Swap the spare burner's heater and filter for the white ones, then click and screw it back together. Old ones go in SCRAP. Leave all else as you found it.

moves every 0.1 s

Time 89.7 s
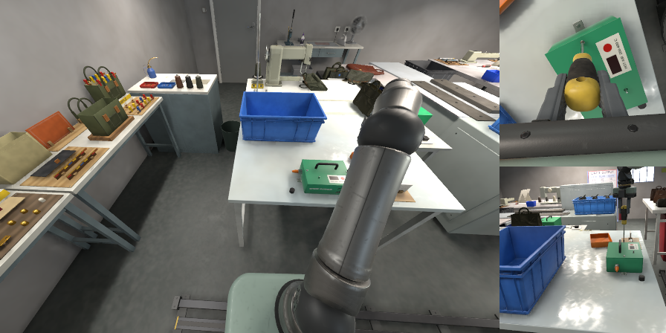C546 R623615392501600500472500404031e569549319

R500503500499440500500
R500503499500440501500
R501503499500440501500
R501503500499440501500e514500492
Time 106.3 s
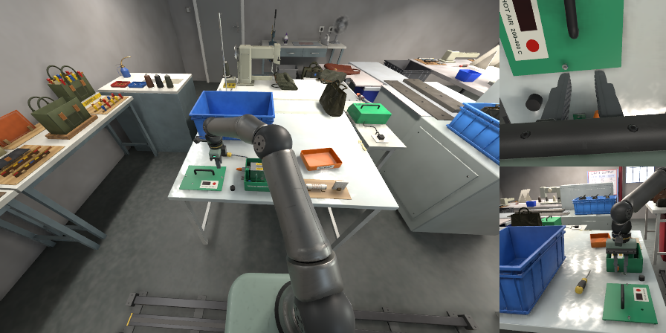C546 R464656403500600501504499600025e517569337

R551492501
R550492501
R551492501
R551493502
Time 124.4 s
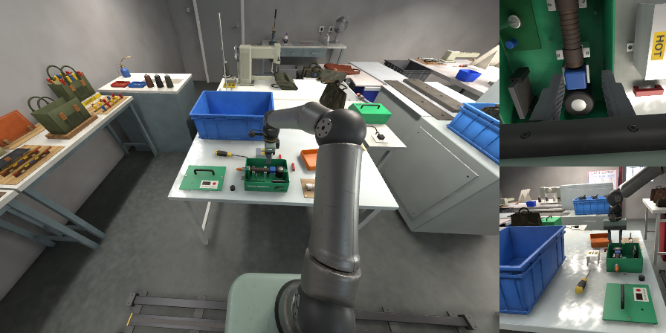C546 R522651407500600500504500600040e552554330

R465511491
R478520495
R490530498
R498533499
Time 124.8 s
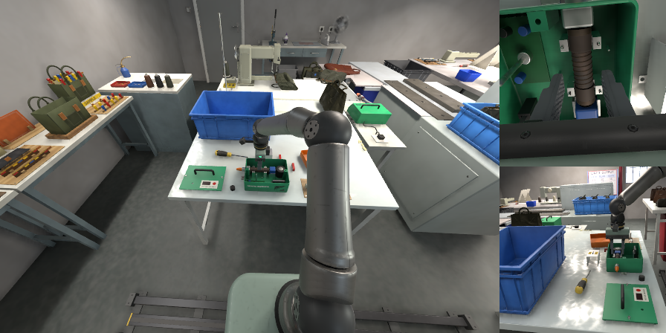C546 R514661405500600500504500600040e547557332

R500531500
R500522500
R500513500
R501506500500500500460
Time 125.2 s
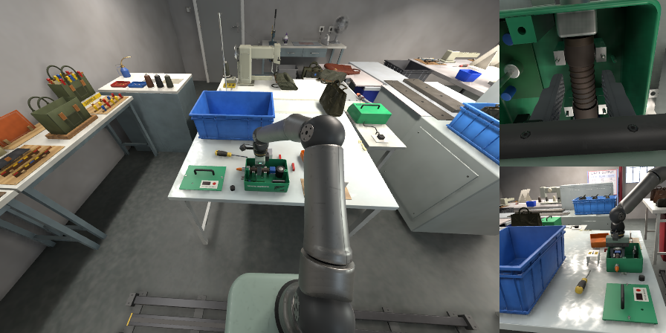C546 R514669405500600500504500600040e546561336

hold
hold
R500500500
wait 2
R500498500
R500494500
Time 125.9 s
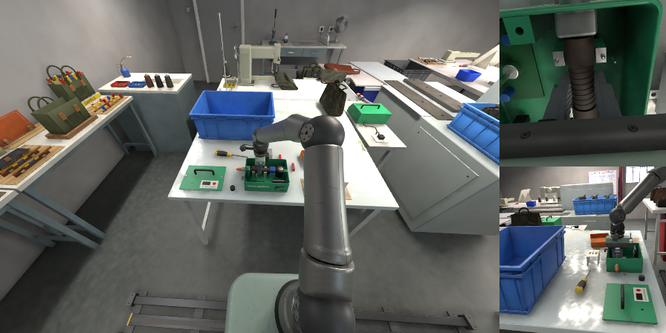C546 R514670404500600500504500600022e546562336

R500486500
R500477500
R501467500
R505464501e508486489
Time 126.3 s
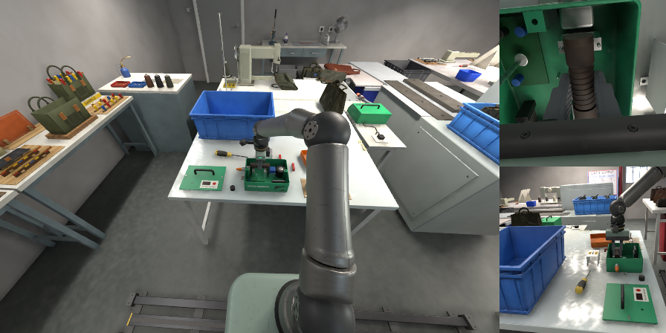C546 R514661405500600501504499600022e546558333

R516470503499499500500e513491491
R528479506500498500500
R540490508500498500500
R549497510500498500500
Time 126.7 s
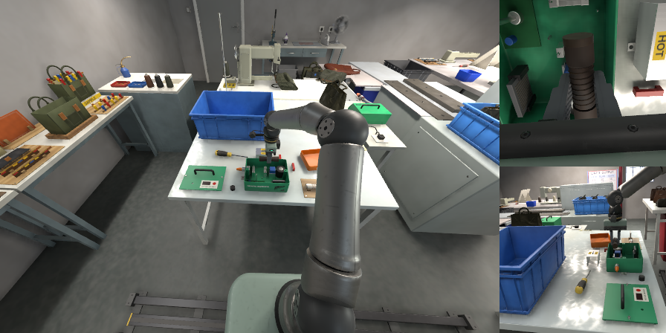C546 R528651408500600500501500600022e553555330

R553500511500497500500
R552501511500497500500
R552500511501497500500
R552500511501497500500
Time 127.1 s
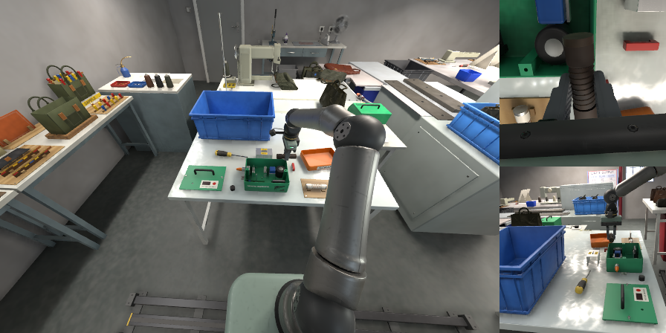C546 R551651413500600501496499600022e564558330

R552501511500497500500
R552504511500498500500
R551506511501498500500
R551508511501497499500
